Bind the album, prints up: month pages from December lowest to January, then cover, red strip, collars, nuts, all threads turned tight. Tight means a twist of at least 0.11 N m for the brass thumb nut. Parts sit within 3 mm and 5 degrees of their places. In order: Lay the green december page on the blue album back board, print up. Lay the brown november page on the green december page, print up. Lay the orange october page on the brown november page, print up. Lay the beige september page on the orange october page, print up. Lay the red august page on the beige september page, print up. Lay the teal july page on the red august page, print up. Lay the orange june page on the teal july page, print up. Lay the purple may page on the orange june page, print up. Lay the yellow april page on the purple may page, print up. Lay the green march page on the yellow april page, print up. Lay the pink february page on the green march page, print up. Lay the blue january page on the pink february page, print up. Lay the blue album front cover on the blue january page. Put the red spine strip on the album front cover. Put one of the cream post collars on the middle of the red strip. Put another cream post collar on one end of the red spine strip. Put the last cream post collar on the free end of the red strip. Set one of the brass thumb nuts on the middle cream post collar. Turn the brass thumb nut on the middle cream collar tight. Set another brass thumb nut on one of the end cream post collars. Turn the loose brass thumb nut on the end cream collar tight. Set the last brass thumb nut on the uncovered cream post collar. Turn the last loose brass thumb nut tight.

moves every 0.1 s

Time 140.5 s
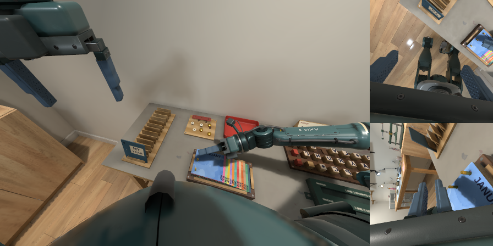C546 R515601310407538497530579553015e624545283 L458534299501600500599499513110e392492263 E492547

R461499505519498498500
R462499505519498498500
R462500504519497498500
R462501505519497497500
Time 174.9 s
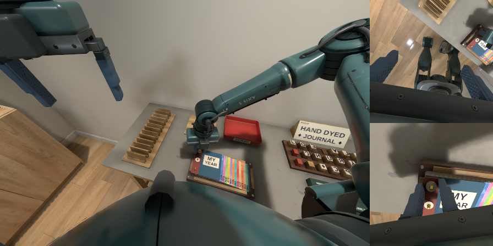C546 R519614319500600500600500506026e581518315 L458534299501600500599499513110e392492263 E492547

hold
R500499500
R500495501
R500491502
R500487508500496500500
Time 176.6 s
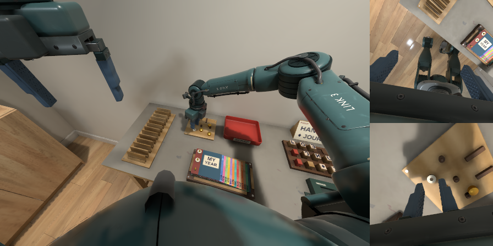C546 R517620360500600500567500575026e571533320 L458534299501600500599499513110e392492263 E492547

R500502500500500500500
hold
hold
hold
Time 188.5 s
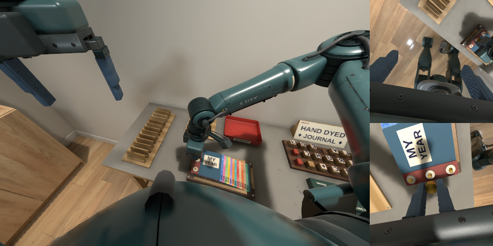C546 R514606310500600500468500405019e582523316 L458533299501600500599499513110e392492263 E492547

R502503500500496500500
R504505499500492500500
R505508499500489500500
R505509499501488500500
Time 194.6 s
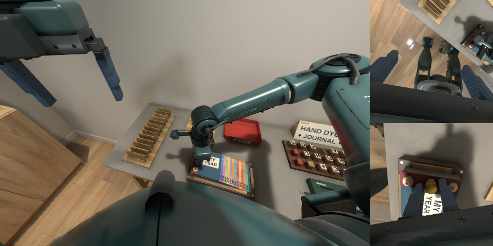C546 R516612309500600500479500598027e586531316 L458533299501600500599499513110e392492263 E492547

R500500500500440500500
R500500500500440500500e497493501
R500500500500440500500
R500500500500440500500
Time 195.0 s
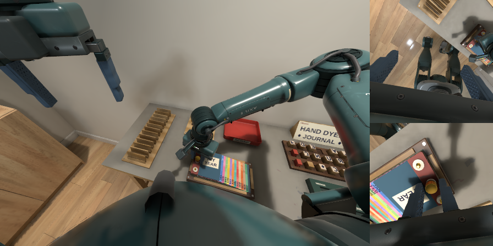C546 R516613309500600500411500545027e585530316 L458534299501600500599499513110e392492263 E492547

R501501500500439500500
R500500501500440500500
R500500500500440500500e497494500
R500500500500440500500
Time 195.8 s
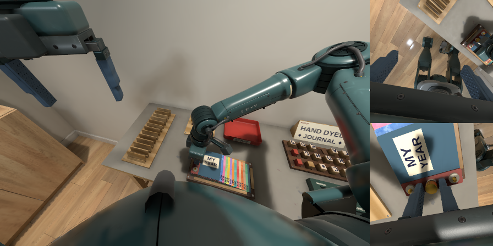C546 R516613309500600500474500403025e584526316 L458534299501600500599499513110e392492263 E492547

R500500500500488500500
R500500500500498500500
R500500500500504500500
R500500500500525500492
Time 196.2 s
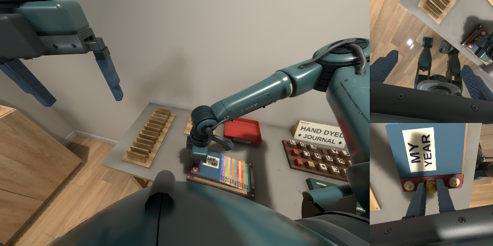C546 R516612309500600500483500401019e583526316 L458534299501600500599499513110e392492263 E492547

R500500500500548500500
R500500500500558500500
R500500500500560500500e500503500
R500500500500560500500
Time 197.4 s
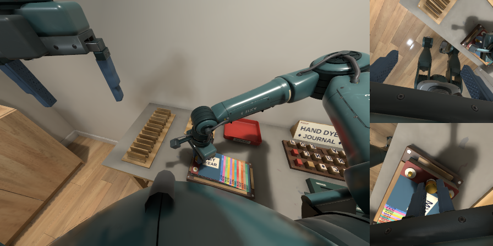C546 R516613309500600500462500593019e586531316 L458534299501600500599499513110e392492263 E492547

R500500500500560500500e501504500
R500500500500560500500
R499500500500560500500
R499500500500561500500e502504500
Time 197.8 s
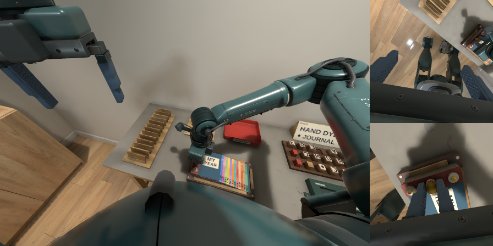C546 R516614309500600500549500587019e586535316 L458535299501600500599499513110e392492263 E492547

R499500500500561501500
R500500500500560500500
R500500500500560500500e503505499
R499500500500560500500
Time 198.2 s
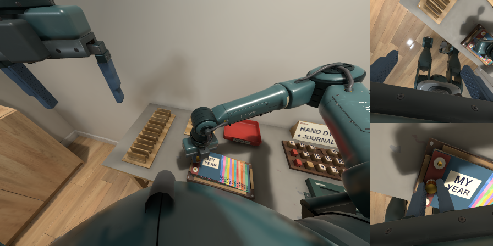C546 R516613309500600500599500515019e587537315 L458534299501600500599499513110e392492263 E492547

R499500500500560500500
R499500500500560501500e503505499
R499500500500560500500
R499500500500560500500
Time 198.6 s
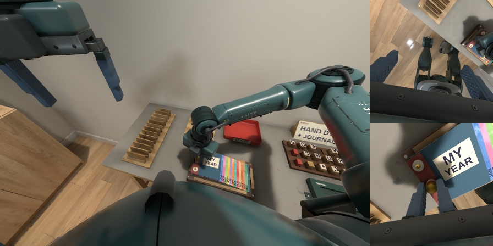C546 R516613309500600500574500433019e588539315 L458534299501600500599499513110e392492263 E492547

R499500500500557500500e503507499
R499500500500536501500
hold
R499500500500502500500
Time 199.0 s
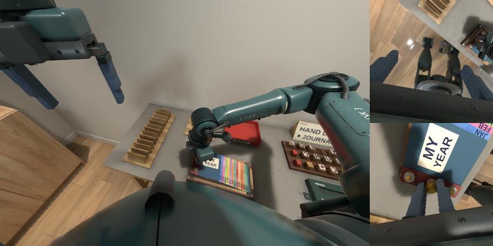C546 R516614309500600500528500404019e588542315 L458535299501600500599499513110e391492263 E492547

hold
hold
R499500500500499500510
R499500500500499500508
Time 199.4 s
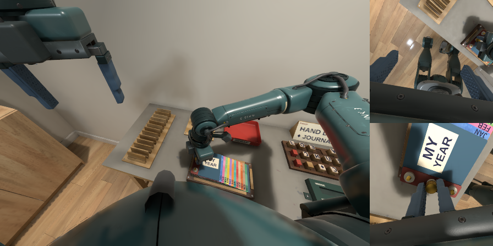C546 R516614309500600500528500404024e588542315 L458535299501600500599499513110e391492263 E492547

hold
hold
R501500500500496500500
R501500500500475500500
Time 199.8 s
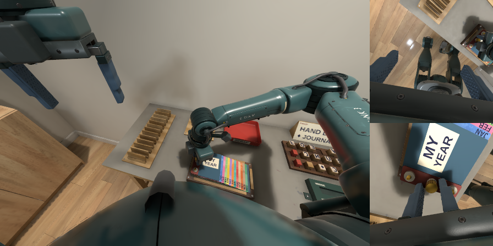C546 R516614309500600500531500405027e588542315 L458535299501600500599499513110e392492263 E492547

R500500500500453500500
R500500500500442500500e499493501
R500500500500440500500
R500500499500440500500
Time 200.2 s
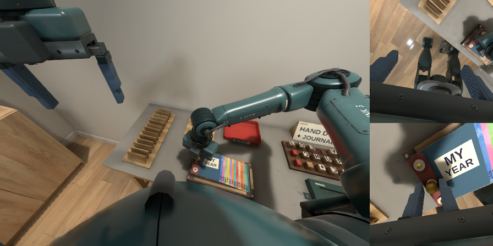C546 R516614309500600500589500454027e588540315 L458535299501600500599499513110e392492263 E492547

R500500500500440500500e498491502
R500500500500440500500
R500500500500440500500
R500500500500440500500
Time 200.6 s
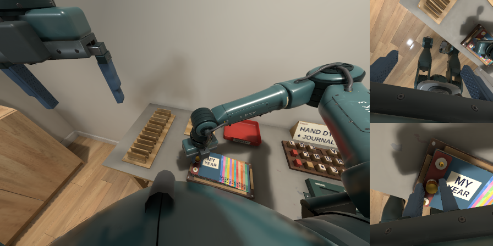C546 R516614309500600500591500541027e587537316 L458535299501600500599499513110e392492263 E492547

R500500500500439500500e498491501
R500500500500440500500
R500500500500440500500
R500501500500440500500
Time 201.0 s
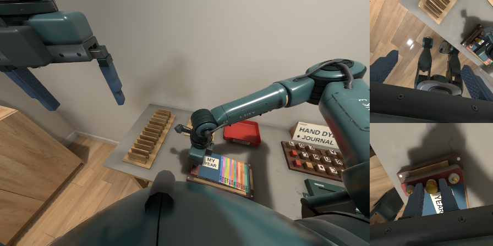C546 R516615309500600500524500597027e586535316 L458536299501600500599499513110e391493263 E492547

R500500500500440500500
R500500500500440500500
R500500500500440500500e497493500
R501500500500440500500
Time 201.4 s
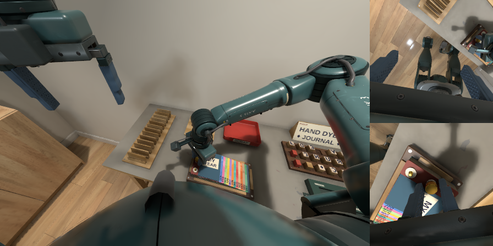C546 R516614309500600500439500579027e585532316 L458535299501600500599499513110e391492263 E492547

R500499500500440500500
R500499500500439500500e497492501
R500500500500440499500
R500500501500440500500
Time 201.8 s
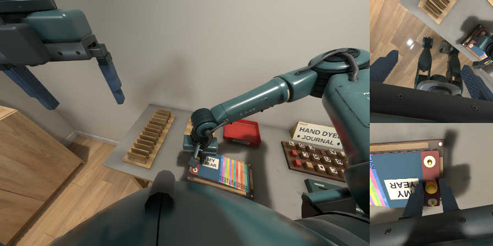C546 R516615309500600500400500501027e584530316 L458536299501600500599499513110e391492263 E492547

R500501500500440500500
R500500500500440500500
R500500500500440500500
R500500500500440500500e497492500
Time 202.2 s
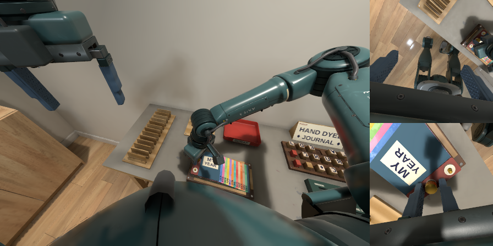C546 R516615309500600500436500423027e584529316 L458536299501600500599499513110e391492263 E492547

R500500500500444500485
R500500500500464500500
R500500500500487500500
hold
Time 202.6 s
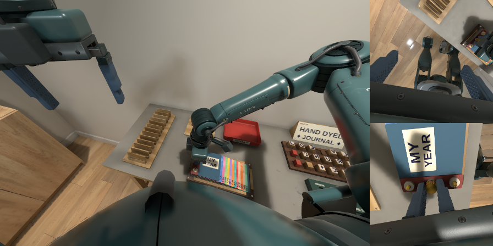C546 R516615309500600500485500401019e583527316 L458535299501600500599499513110e391492263 E492547

R500500500500504500500
R500500500500525500492
R500500500500548500500
R500500500500558500500
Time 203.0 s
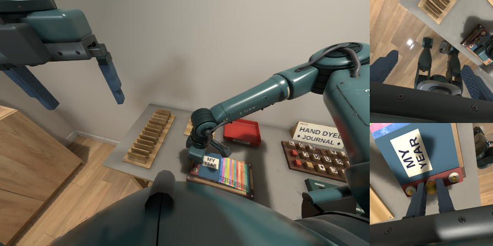C546 R516615309500600500451500413019e583528316 L458535299501600500599499513110e391492263 E492547

R500500500500560500500e501502500
R500500500500560500500
R500500500500561500500
R500500500500560500500
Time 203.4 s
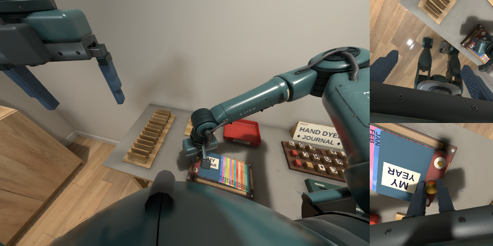C546 R516615309500600500401500484019e584530316 L458535299501600500599499513110e391492263 E492547

R500500500500560500500e501503500
R500500500500560500500
R500500500500560500500
R500500500500560500500e502505499
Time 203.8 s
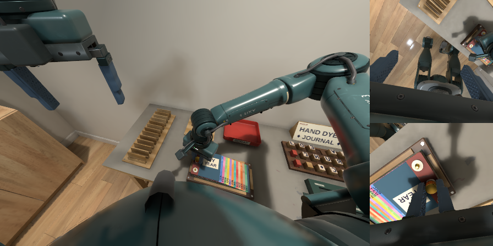C546 R516615309500600500426500567019e585532316 L458536299501600500599499513110e391492263 E492547

R500500500500560500500
R500500500500561500500
R500500500500561500500e503505500
R499500500500560500500
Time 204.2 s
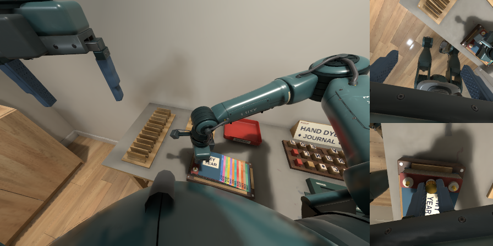C546 R516614309500600500507500600019e586533316 L458534299501600500599499513110e392492263 E492547

R499500500500560500500e503504500
R499500500500560501500
R499500500500560500500e502503500
R499500500500560500500
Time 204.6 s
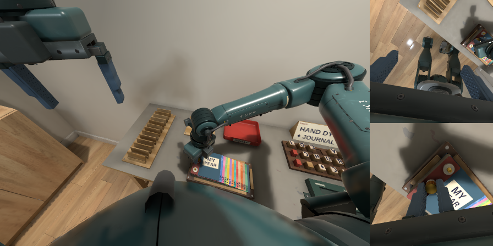C546 R516615309500600500582500557019e587536316 L458535299501600500599499513110e391492263 E492547

R499500500500560500500
R499500500500561501500
R499500500500561500500e502504500
R499500500500560500500
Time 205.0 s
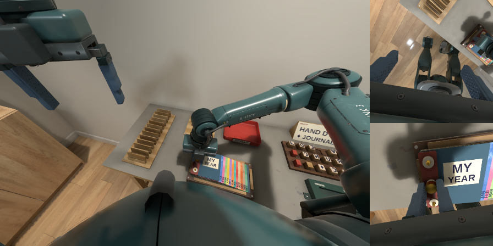C546 R516614309500600500596500471019e587539315 L458535299501600500599499513110e391492263 E492547

R499500500500560500500
R500500500500560500500
R499500500500556500500
R499500500500535500500
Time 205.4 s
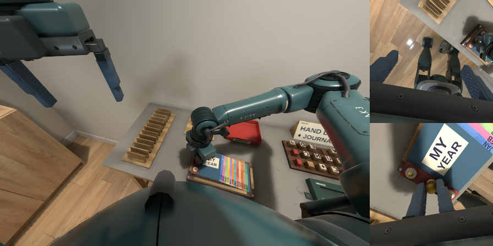C546 R516613309500600500539500408019e588542315 L458534299501600500599499513110e392492263 E492547

hold
R500500500500502501500
hold
R500500500500500500500
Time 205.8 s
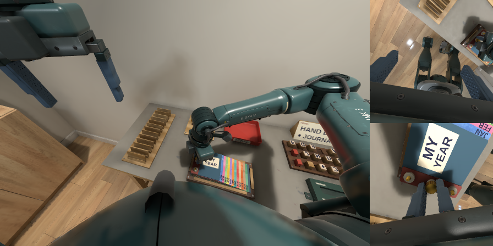C546 R516613309500600500528500404019e589542314 L458534299501600500599499513110e392492263 E492547

R499500500500500500510
R499500500500500500508e498495501
R500500500e499497500
Re501498500
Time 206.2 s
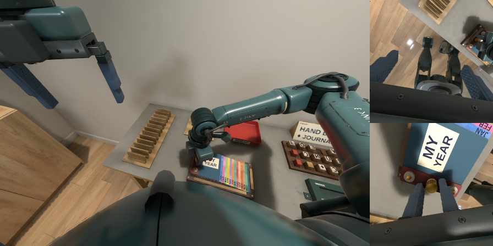C546 R516615309500600500528500404027e588543315 L458535299501600500599499513110e392492263 E492547

R501500500500496500500
R500500500500475500500
R500499500500452500500
R500500500500442500500
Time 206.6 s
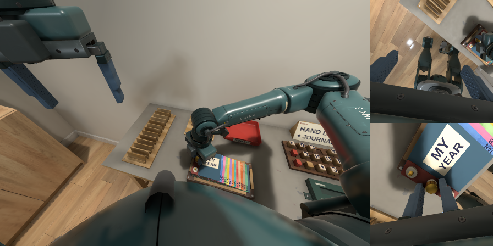C546 R516614309500600500561500421027e588541315 L458535299501600500599499513110e392492263 E492547

R500500500500441500500e497490502
R500500500500440500500
R500499500501440500500
R500500500500440500500
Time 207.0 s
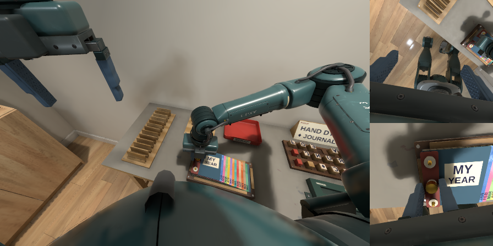C546 R516613309500600500600500497027e587537315 L458534299501600500599499513110e392492263 E492547

R500500500500439500500e498492501
R500500500500439500500
R500500500500440500500
R500501500500440500500e497493501
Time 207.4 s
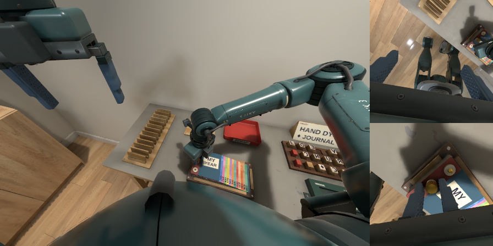C546 R516614309500600500564500577027e586536316 L458535299501600500599499513110e392492263 E492547

R500500500500440500500
R500500500500440500500
R500500500500440500500
R501500500500440500500
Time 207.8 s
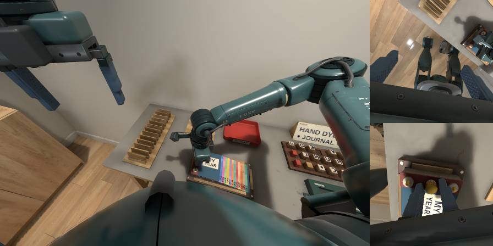C546 R516615309500600500480500598027e585534316 L458536299501600500599499513110e391492263 E492547

R501500500500440500500e497492500
R500500500500440500500
R499499500500439500500
R500499500500440500500
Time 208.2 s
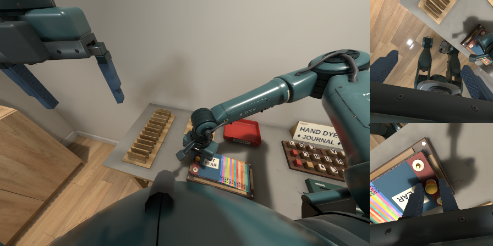C546 R516614309500600500411500545027e585530316 L458535299501600500599499513110e392492263 E492547

R500500500500440500500
R500501500500440500500e497495500
R500500500500440499500
R500500500500440499500
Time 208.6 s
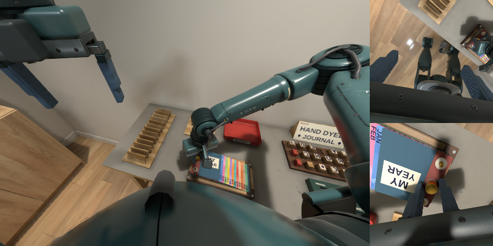C546 R516614309500600500409500458027e584528316 L458534299501600500599499513110e392492263 E492547

R500500500500440500500e498495500
R500500500500440500500
R500500500500444500486
R500500500500464500500
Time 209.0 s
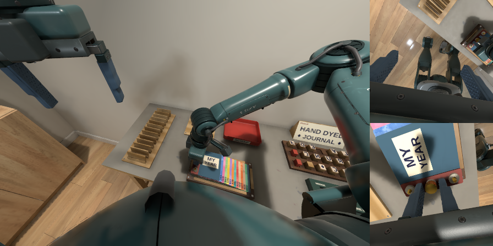C546 R516614309500600500474500403027e583527316 L458534299501600500599499513110e392492263 E492547

R500500501500487500500
R500500500
R500500500500504500500
R500500500500525500492e499499500
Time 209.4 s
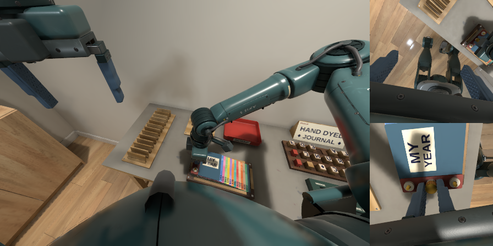C546 R516614309500600500483500401019e583527316 L458535299501600500599499513110e392492263 E492547

R500500500500548500500
R500500500500558500500
R500500500500560500500
R500500500500560500500e502504500
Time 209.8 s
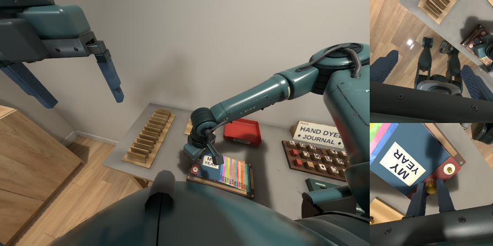C546 R516614309500600500418500443019e583528316 L458534299501600500599499513110e392492263 E492547

R500500500500560500500
R500500500500561500500e502504500
R500500500500561500500
R500500500500560500500e502503500
